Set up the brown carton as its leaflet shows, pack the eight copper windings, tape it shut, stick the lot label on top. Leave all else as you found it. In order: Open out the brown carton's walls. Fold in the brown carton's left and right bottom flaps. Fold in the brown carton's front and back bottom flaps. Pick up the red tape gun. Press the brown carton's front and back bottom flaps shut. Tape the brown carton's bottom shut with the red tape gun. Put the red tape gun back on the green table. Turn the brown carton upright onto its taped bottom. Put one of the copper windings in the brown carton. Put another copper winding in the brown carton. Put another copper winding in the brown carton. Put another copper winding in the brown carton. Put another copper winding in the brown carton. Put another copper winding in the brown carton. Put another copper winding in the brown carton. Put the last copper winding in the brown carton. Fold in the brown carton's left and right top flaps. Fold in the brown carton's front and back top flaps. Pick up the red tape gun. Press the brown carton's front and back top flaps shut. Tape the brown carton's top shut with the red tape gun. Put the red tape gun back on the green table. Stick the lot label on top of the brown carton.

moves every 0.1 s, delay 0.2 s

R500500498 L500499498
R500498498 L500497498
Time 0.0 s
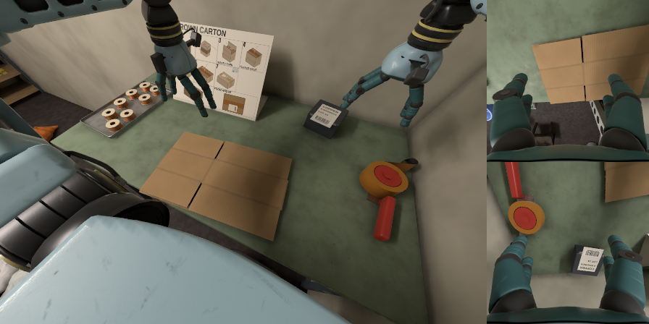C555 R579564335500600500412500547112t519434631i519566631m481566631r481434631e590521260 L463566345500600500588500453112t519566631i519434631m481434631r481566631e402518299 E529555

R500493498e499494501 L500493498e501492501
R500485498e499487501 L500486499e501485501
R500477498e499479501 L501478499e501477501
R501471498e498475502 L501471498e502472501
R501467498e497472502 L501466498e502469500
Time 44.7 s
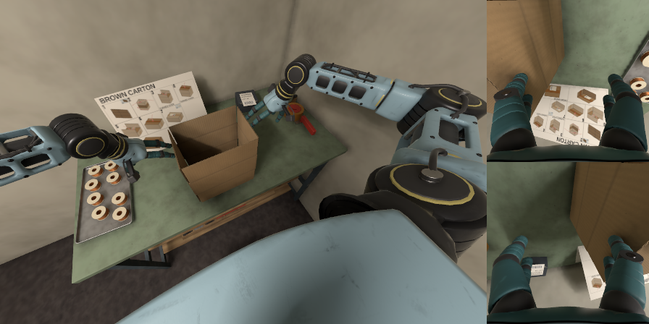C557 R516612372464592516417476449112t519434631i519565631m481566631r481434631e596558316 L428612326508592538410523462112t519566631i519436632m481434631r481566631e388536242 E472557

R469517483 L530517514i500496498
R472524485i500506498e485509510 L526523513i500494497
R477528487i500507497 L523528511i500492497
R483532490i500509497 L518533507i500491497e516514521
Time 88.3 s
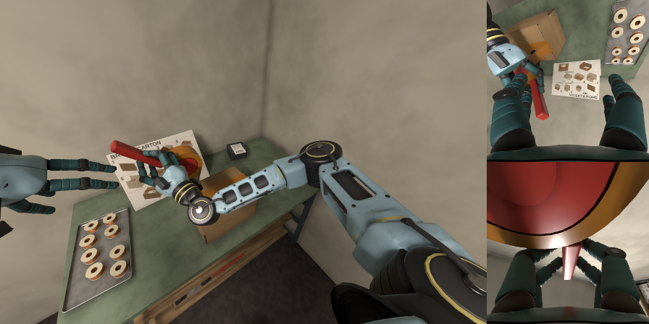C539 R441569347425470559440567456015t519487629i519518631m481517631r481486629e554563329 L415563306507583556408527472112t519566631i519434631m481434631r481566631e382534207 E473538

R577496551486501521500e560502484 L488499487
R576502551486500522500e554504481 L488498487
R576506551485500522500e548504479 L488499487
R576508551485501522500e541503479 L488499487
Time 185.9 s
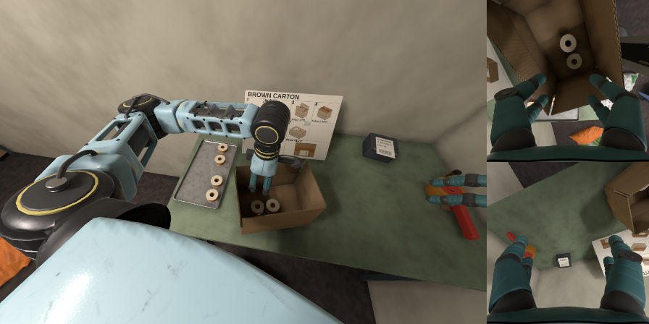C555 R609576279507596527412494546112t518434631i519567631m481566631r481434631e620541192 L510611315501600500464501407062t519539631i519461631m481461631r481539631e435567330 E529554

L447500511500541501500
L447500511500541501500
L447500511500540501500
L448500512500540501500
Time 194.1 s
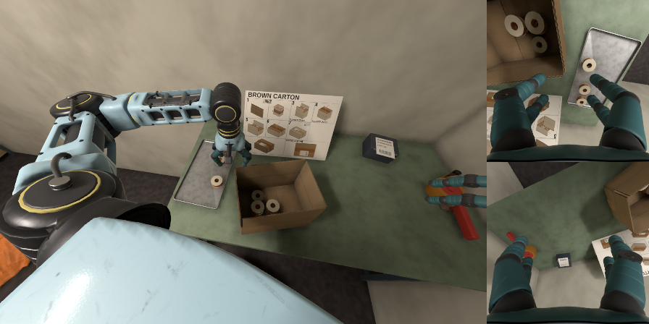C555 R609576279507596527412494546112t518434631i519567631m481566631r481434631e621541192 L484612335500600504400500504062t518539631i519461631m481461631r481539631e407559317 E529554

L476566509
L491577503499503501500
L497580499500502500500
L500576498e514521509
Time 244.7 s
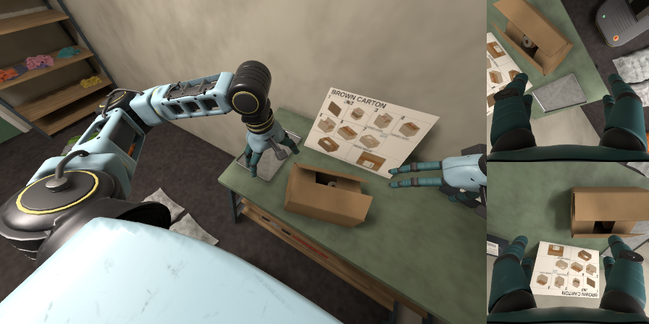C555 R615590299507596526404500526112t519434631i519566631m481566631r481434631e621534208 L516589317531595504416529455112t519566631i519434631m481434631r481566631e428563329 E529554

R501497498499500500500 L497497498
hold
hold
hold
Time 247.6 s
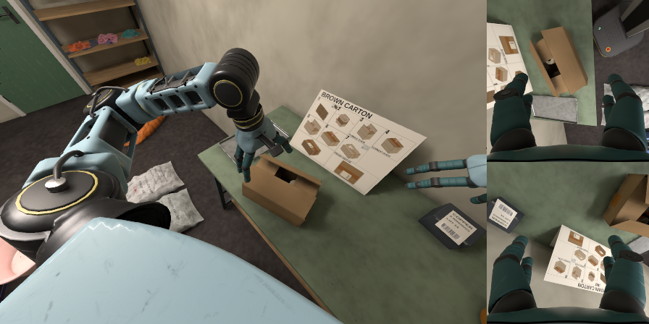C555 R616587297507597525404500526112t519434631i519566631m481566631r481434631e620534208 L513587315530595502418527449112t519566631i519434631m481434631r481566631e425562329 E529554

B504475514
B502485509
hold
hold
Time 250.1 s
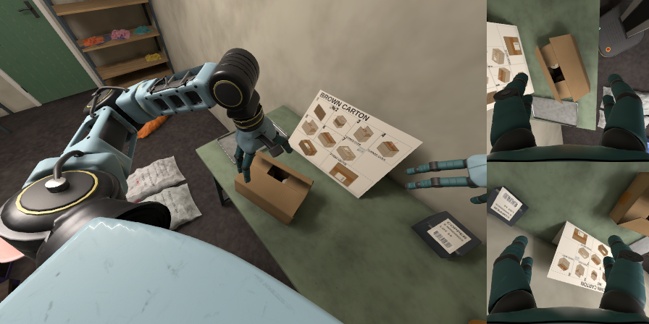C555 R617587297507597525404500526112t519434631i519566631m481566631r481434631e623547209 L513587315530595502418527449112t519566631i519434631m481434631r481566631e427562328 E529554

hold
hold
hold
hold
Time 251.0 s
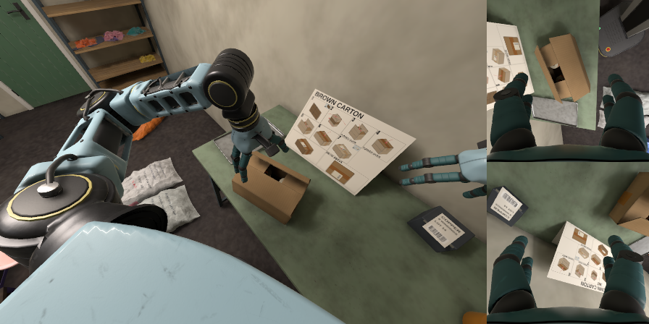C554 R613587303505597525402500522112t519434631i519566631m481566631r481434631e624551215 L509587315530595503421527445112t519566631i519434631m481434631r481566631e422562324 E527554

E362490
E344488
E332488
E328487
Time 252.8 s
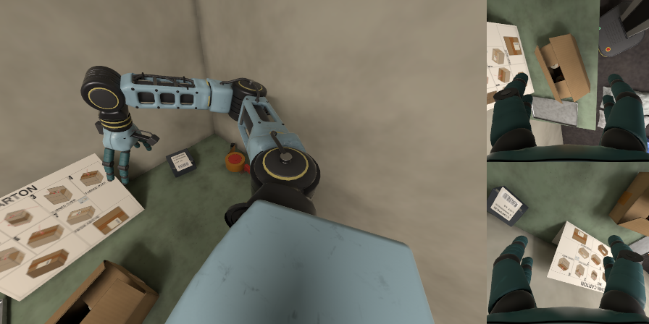C547 R417590334474597502491500400112t519434631i519566631m481566631r481434631e502554355 L418589229493595530564527428112t519566631i519434631m481434631r481566631e419565141 E429547

R551517525496549501500i500488500
R556518527496553501500t500512500i500489500m500489500r500511500
R556518528495553501500t500512500i500489500m500489500r500510500
R555519528496553500500t500512500i500489500m500489500r500511500
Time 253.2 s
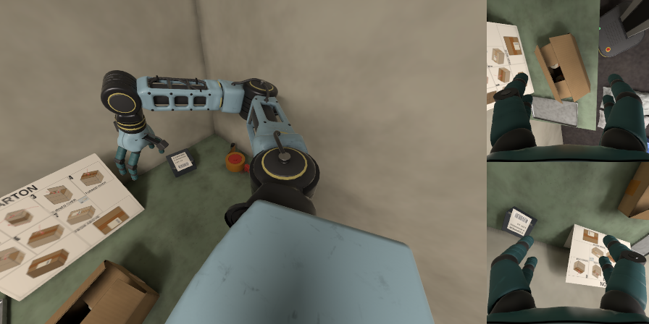C547 R428593340475596509454497411093t519446631i519555631m481555632r481444632e516554357 L418589229493595530564527428112t519566631i519434631m481434631r481566631e420565141 E429547

R554519527496554500500t500512500i500489500m500489500r500511500
R554519527496554500500t500505500i500489500m500490500r500510500
R555518527496554501500t500505500i500496500m500491500r500509500
R555518528496554501500i500496500m500496500r500504500
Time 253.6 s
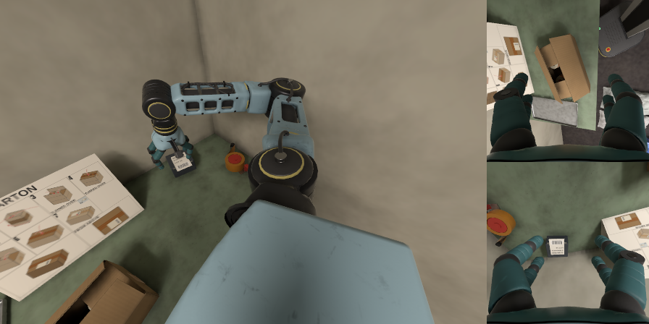C547 R444599349481597517415493448070t519459631i519545631m481545632r481455632e528553355 L417589229493595530564527428112t519566631i519434631m481434631r481566631e419565141 E429547

R555518528496554501500i500496500m500496500r500504500e537493485
R555518528496553500500t500505499i500491499m500493499r500507499e532495485
R554518528496553500500t500501500i500497500m500498500r500502500e531496484
R553518528496553500500
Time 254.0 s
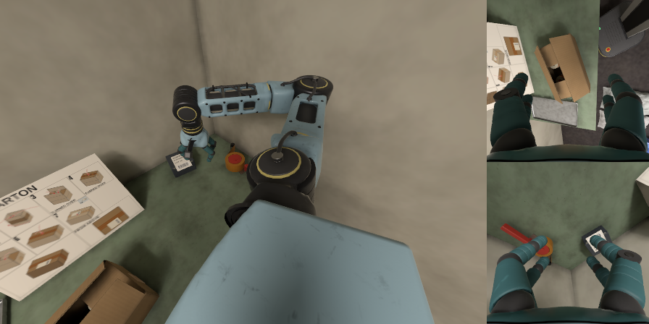C547 R464606360493598520402490516058t519463631i519538631m481537632r481462632e546549350 L417589229493595530564527428112t519566631i519434631m481434631r481566631e419565141 E429547

R552520527496554500500m500502500
R549522526496554499500r500499500
R544526524497553497500
R539530523497553495500
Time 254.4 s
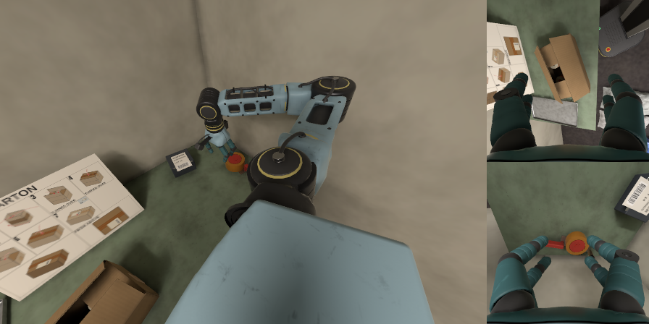C547 R480612369503599517425492565055t519464631i519535631m481535631r481464632e552548346 L417589229493595530564527428112t519566631i519434631m481434631r481566631e419565141 E429547

R533533522496553494500
R528536521496553492500e485510511
R523540520496552491500e477513515
R520542519495552490500
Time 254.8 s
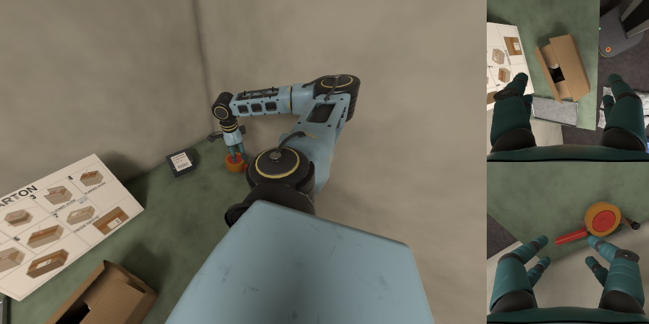C547 R495624378516599503485499599055t519464631i519536631m481536631r481464631e552548346 L417589229493595530564527428112t519566631i519434631m481434631r481566631e419565141 E429547

R518544518495552489500
R517544517495552489500
R516545517495551489500
R516542516495548490500
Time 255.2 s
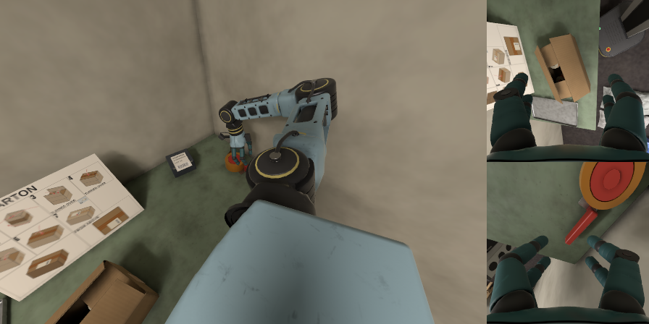C547 R502638384525595483545504589055t519464631i519536631m481536631r481464631e541553352 L417589229493595530564527428112t519566631i519434631m481434631r481566631e419565141 E429547

R511529512497534493500
R506515506500518496500
hold
hold
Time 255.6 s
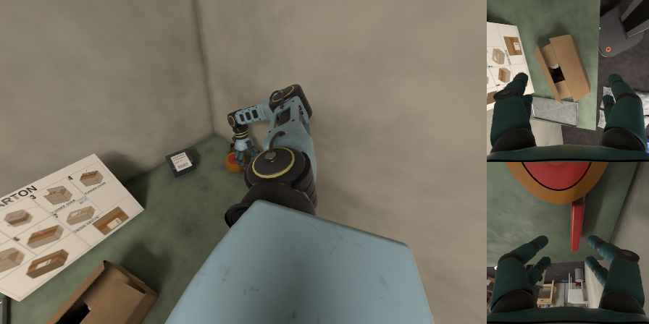C547 R506651389522591465583501556055t519464631i519536631m481536631r481464631e530559355 L417589229493595530564527428112t519566631i519434631m481434631r481566631e419565141 E429547

hold
hold
hold
hold
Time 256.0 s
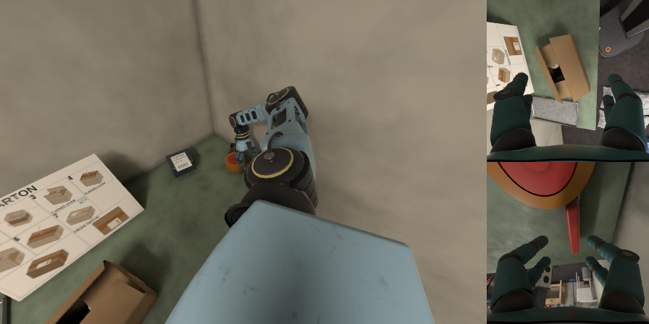C547 R506652389522591466584500554055t519464631i519536631m481536631r481464631e529559355 L417589229493595530564527428112t519566631i519434631m481434631r481566631e419565141 E429547

R499499499
hold
hold
hold
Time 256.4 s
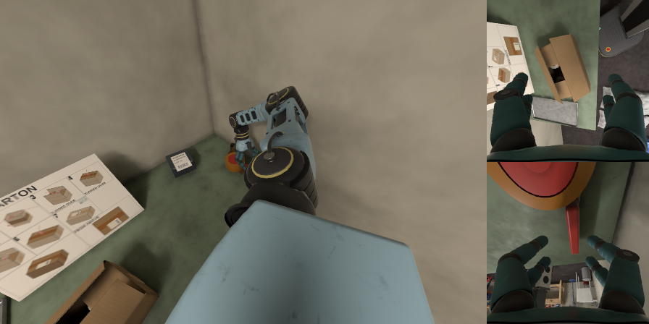C547 R506652389522591466584500554055t519464631i519536631m481536631r481464631e529559355 L417589229493595530564527428112t519566631i519434631m481434631r481566631e419565141 E429547

R501509500500499500500t500505500i500495500m500495500r500505500
R502518501500497500500
R503526502500496500500t500505500i500495500m500495500r500505500
R503527502500495500500t500505500i500495500m500495500r500505500
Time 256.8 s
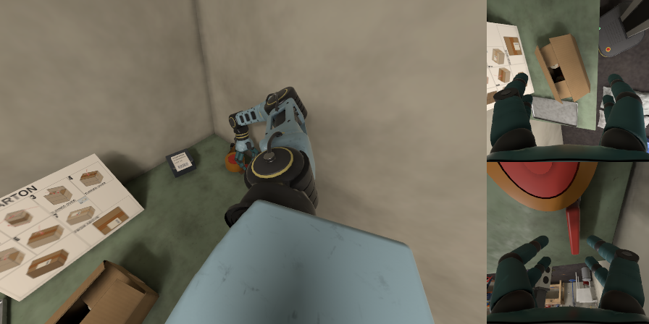C547 R506654390523591466584500555049t519467631i519533631m481534631r481466631e527560355 L417589229493595530564527428112t519566631i519434631m481434631r481566631e419565141 E429547

R503526502500495500500t500505500i500495500m500495500r500506500
R503523501500495500500t500505500i500495500m500495500
R503519501t500505500i500494500m500495500r500506500
R502514500501497501500t500505500i500494500m500494500r500506500
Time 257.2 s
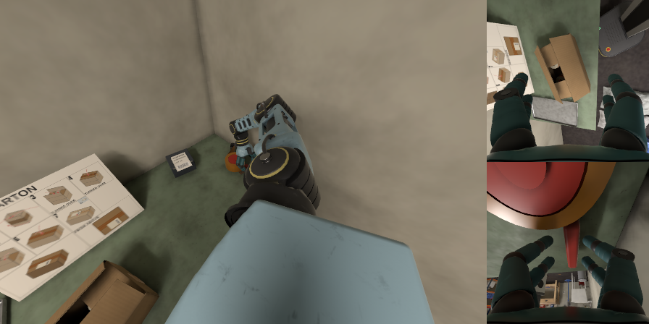C547 R507663391525591466580500559039t519473631i519528631m481529631r481472632e521566355 L417589229493595530564527428112t519566631i519434631m481434631r481566631e419565141 E429547

R501508500t500505500i500494500m500494500r500506500
Rt500505500i500494500m500494500r500506500
Rt500505500i500494500m500494500r500506500
Rt500505500i500494500m500494500r500506500
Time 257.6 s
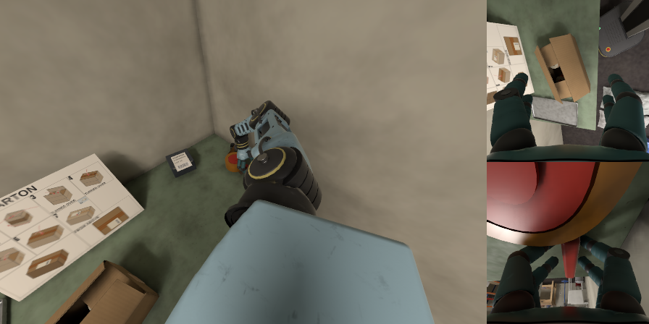C547 R507667391525591467579501561026t519479631i519522631m481522631r481478632e519569355 L417589229493595530564527428112t519566631i519434631m481434631r481566631e419565141 E429547

Rt500505500i500500499m500494500r500506500
Rt500505500m500494500r500506500
Rt500505498i500490497m500491497r500509497
Rt500515493i500473489m500474488r500525488
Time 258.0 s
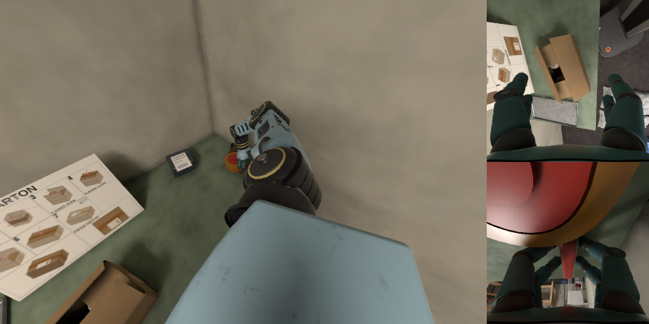C547 R507667391525591467579501561020t519484632i519520631m481518632r481484632e519569355 L417589229493595530564527428112t519566631i519434631m481434631r481566631e419565141 E429547

Rt500524486i500460477m500461475r500537475
R501495499t500527484i500459473m500458471r500540471
R501474499t500526485i500460474m500459472
R500450499501499500500r500539472
R498431499502494501500m500460473
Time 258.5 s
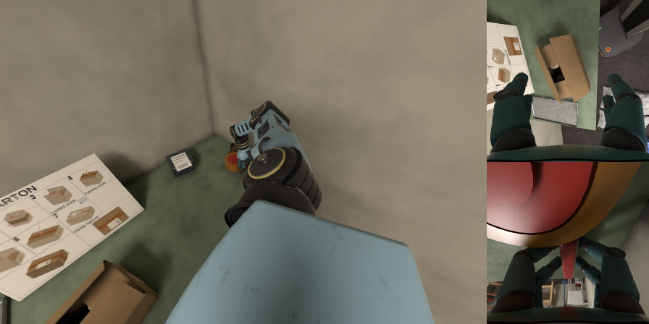C547 R507667391525591468579500561015t519485630i519517631m481516631r481485631e520568355 L417589229493595530564527428112t519566631i519434631m481434631r481566631e419565141 E429547

R495421499504487502500
R493420500506480504500
R490420502508474505500
R489422503509470505500e537486487
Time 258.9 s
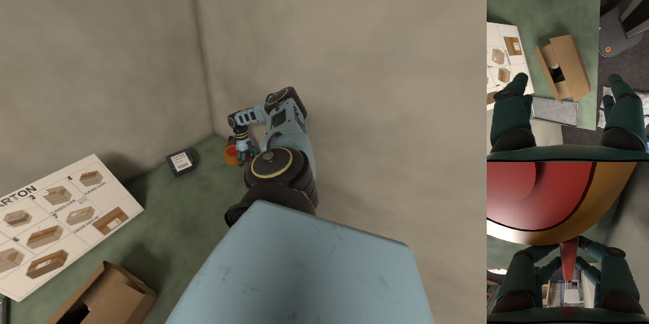C547 R506646391527592472573499568015t519485630i519517631m481516631r481485631e535555353 L417589229493595529564527428112t519566631i519434631m481434631r481566631e419565141 E429547

R488422503510468505500
R487423503512467505500
R487425503513465505500
R486430503517464503500
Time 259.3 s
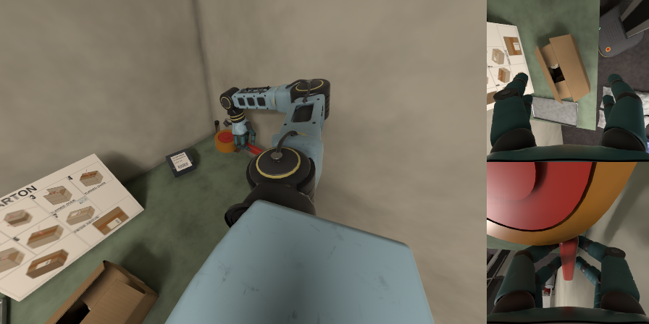C547 R503620393528596492546494588015t519485630i519517631m481516631r481485631e546551349 L417589229493595529564527428112t519566631i519434631m481434631r481566631e419565141 E429547

R486436502520464502500
R485444502523465502500
R485450503524466502500e521500486
R485454504525467502500
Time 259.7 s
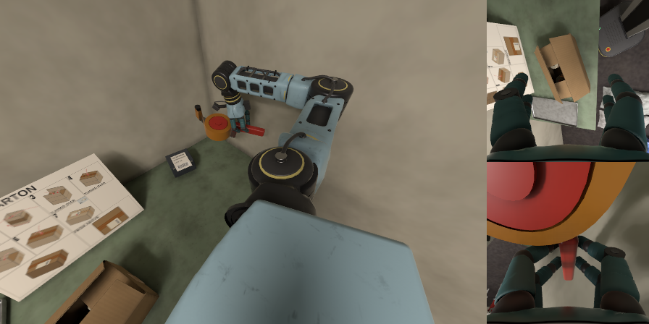C547 R498597395523595522507476597015t519485630i519517631m481516631r481485631e553548345 L417589229493595530564527428112t519566631i519434631m481434631r481566631e419565141 E429547

R485456504526467502500
R485459504527468501500
R485462503528469500500
R485467504530472498500
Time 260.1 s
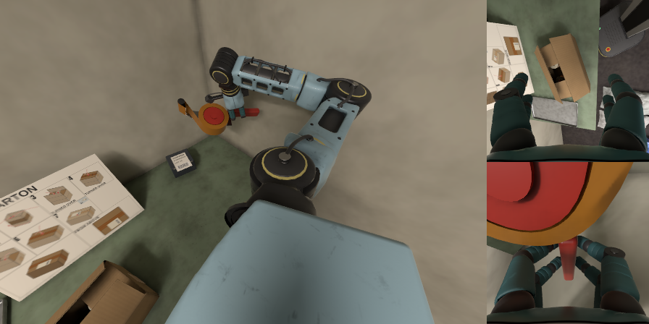C547 R492583398506584555472449581015t519485630i519516631m481516631r481485631e560549340 L417590229493595529564527428112t519566631i519434631m481434631r481566631e419565141 E429547

R484471505532474496500
R484476506534477495500
R483480506535479494500
R484483506536481494500e509501488
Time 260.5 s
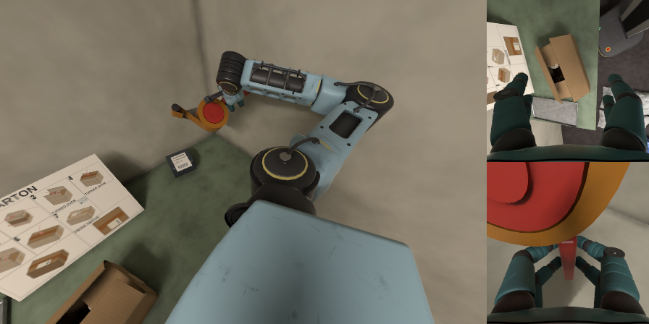C547 R486571401487559580448428545015t519485630i519516631m481516631r481485631e566548334 L417590229493595530564527428112t519566631i519434631m481434631r481566631e419565141 E429547

R484486506537482494500e507504491
R484488506538483494500e505508495
R484490507538484494500
R484491507538485493500
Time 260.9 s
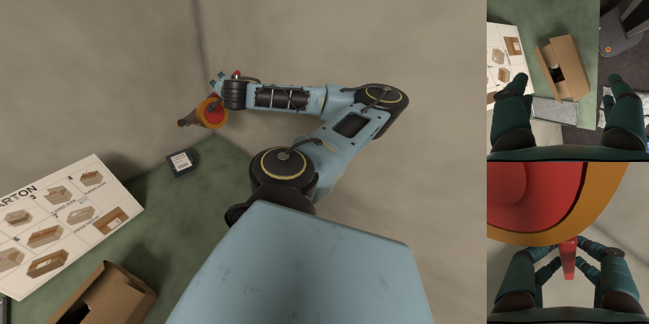C547 R480564404471523593437423499015t519485630i519516631m481516631r481485631e569548330 L417589229493595530564527428112t519566631i519434631m481434631r481566631e419565141 E429547

R483492507538485493500
R484492508539486493500
R484493507537486493500
R489496505526490495500
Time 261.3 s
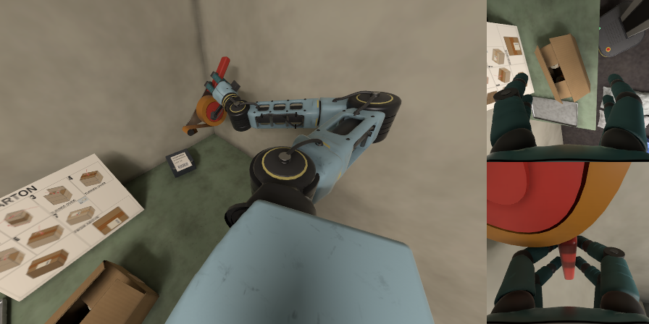C547 R473561407455484588435438456015t519485630i519516631m481516631r481485631e567552333 L417589229493595530564527428112t519566631i519434631m481434631r481566631e419565141 E429547

hold
hold
hold
hold
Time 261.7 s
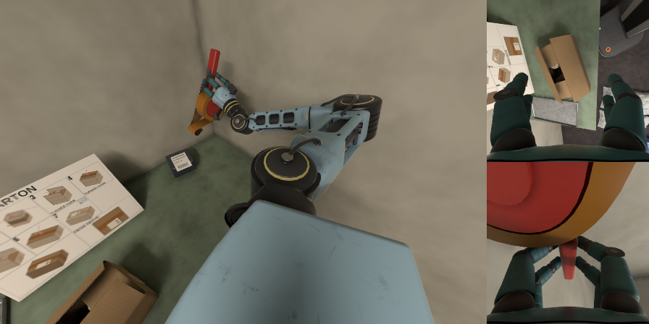C547 R469559409445463575438458434015t519485630i519516631m481516631r481485631e565554335 L417589229493595530564527428112t519566631i519434631m481434631r481566631e419565141 E429547

R501498498
hold
Rt500526487m500460472
hold
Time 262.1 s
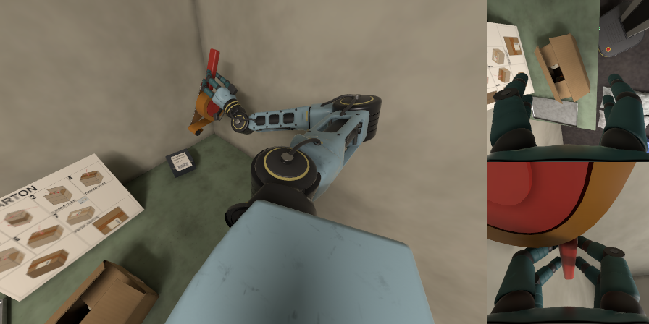C547 R469559409445463575438458434015t519485630i519516631m481516631r481485631e565554336 L417589229493595530564527428112t519566631i519434631m481434631r481566631e419565141 E429547

R501497497
hold
hold
hold
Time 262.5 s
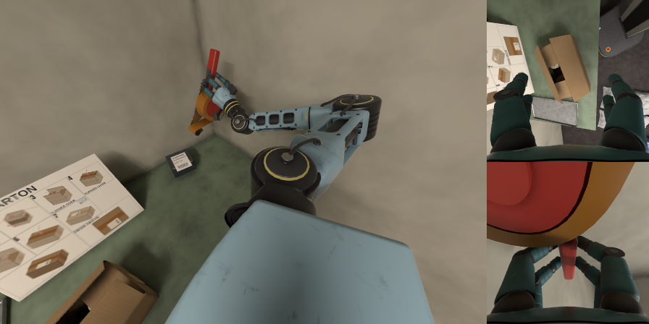C547 R469559409445463575438458434015t519485630i519516631m481516631r481485631e565554335 L417589229493595530564527428112t519566631i519434631m481434631r481566631e419565141 E429547

hold
B499502499
B497508496
B494517492
B491527487
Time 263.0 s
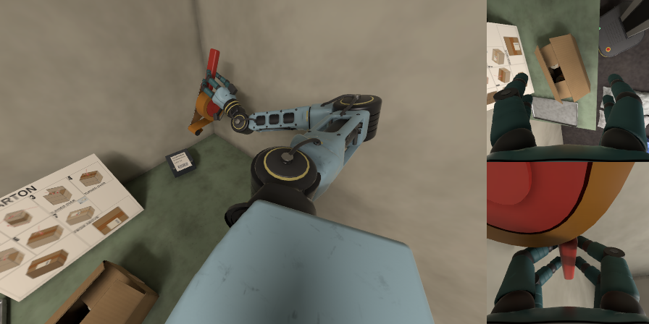C547 R469559409445464575438457434015t519485630i519516631m481516631r481485631e565554335 L417589229493595529564527428112t519566631i519434631m481434631r481566631e419565141 E429547

B488536483
B485544479
B482551476
B481557473
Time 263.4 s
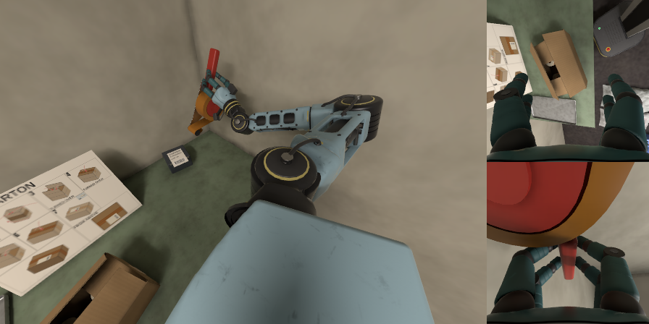C547 R469559408445463575438458434015t519485630i519516631m481516631r481485631e565554334 L417589228493595530564527428112t519566631i519434631m481434631r481566631e420565139 E429547

B480562471
B478565469
B477568468
B477569467
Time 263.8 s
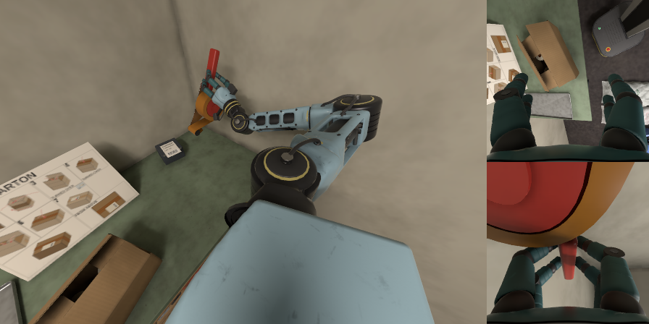C547 R469559408445463575438458434015t519485630i519516631m481516631r481485631e563554339 L417589228493595529565527428112t519566631i519434631m481434631r481566631e420565143 E429547

B478568468
B478566469
B479563470
B481558472
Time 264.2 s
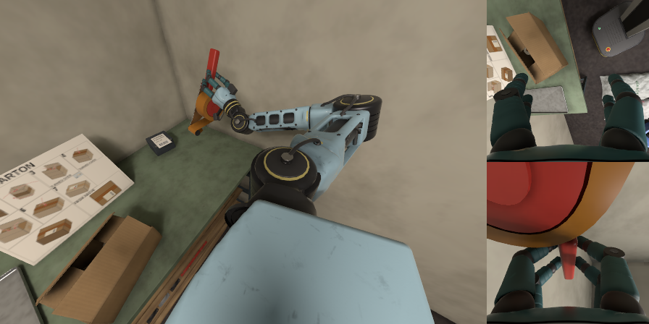C547 R469559409445463575438458434015t519485630i519516631m481516631r481485631e564554336 L417589229493595530564527428112t519566631i519434631m481434631r481566631e419565142 E429547

B483552475
B485545478
B487538482
B490529486
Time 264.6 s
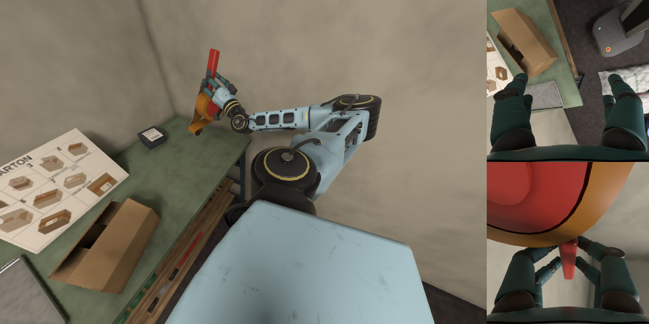C547 R469559409445463575438458434015t519485630i519516631m481516631r481485631e565554336 L417589229493595530564527429112t519566631i519434631m481434631r481566631e419565142 E429547

B493520491
B496510495
hold
hold
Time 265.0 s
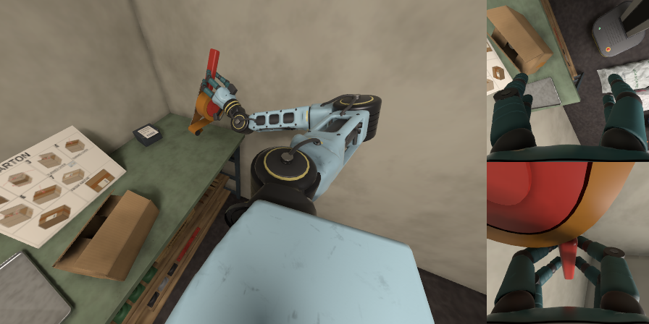C547 R469558409445463575438458434015t519485630i519516631m481516631r481485631e564554338 L417589229493595530564527429112t519566631i519434631m481434631r481566631e419565143 E429547

hold
hold
hold
hold
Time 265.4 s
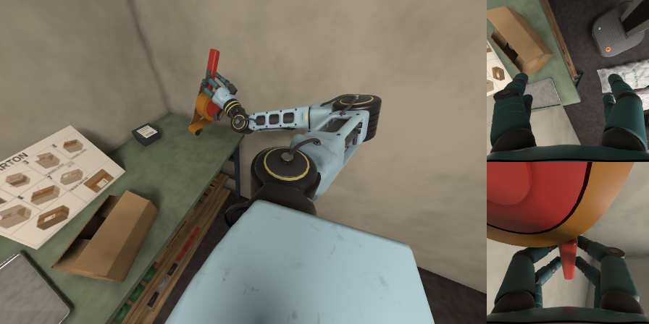C547 R469559409445464575438457434015t519485630i519516631m481516631r481485631e565554335 L417589229493595529564527428112t519566631i519434631m481434631r481566631e419565140 E429547

hold
hold
hold
Re498493502 Le500500499
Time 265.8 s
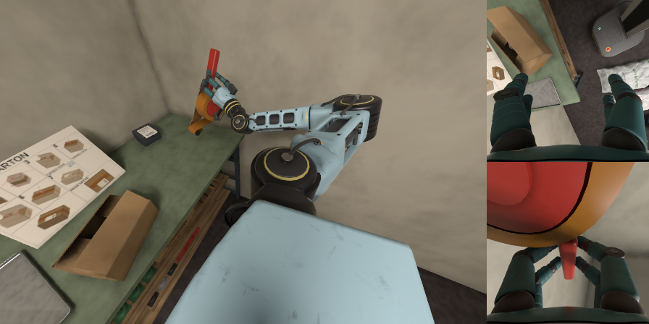C547 R469559409445463575438458434015t519485630i519516631m481516631r481485631e565554336 L417589229493595530564527428112t519566631i519434631m481434631r481566631e419565141 E429547

Re493481506
Re490471508
Re487468509
Re485469509
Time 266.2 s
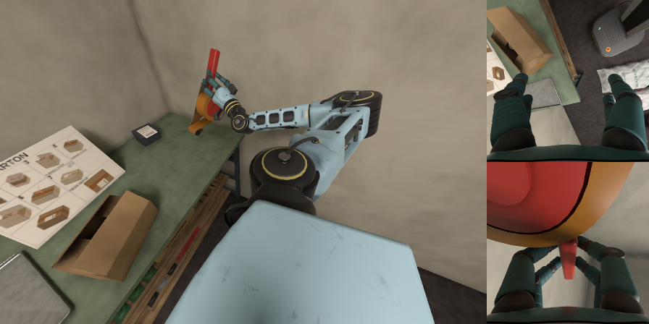C547 R469559409445463575438458434015t519485630i519516631m481516631r481485631e563549336 L417589229493595530564527428112t519566631i519434631m481434631r481566631e419565141 E429547

Re484469508
Re484471507
Re481471507
Re480471506
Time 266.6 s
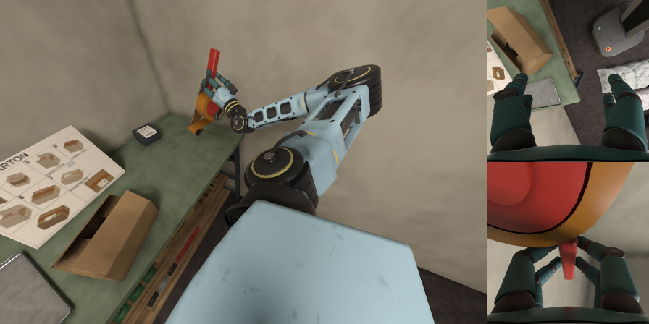C547 R469559409445463575438458434015t519485630i519516631m481516631r481485631e560541338 L417589229493595530564527428112t519566631i519434631m481434631r481566631e419565141 E429547

Rt499525487i500461473e477471506
Re476473505
hold
Re489489502
